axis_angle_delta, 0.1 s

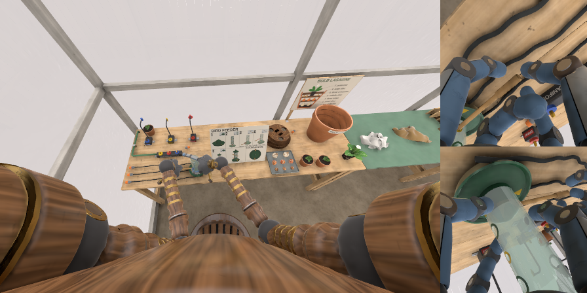R 535 186 80, 27 63 -73, 29 67 68, 152, tips 0 -50 179, 37 6 184, 0 121 173, -34 6 183. L 504 352 46, 31 15 -94, -23 97 8, 0, tips 0 27 179, 27 0 179, 0 26 114, -27 0 179. Base. Camera 99 2 1062, 52 2 -85, 3 -100 0

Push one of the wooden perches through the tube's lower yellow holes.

right position: -0.1 -0.1 -1.3; rotation: -0.88 0.46 0.12 1.2; gripper: 13.7; thumb: 0.0 0.0 -0.1; index: -1.6 -0.6 -0.5; middle: 0.0 -1.5 0.7; ring: 1.5 -0.6 -0.5
left position: -0.3 1.7 -0.1; rotation: -0.58 -0.55 -0.60 0.8; gripper: 0.4; thumb: 0.0 -0.9 0.0; index: -0.8 0.0 0.0; middle: 0.0 -4.5 6.5; ring: 0.9 0.0 0.0
base: 0.0 0.0 0.0
